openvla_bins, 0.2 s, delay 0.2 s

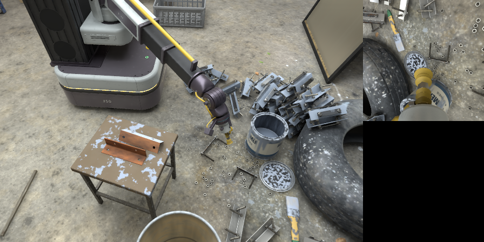R 188 85 1002, 36 87 34, -84 13 53, 40. Camera 1091, -1 -65 -76

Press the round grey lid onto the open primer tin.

166 141 143 136 111 126 255
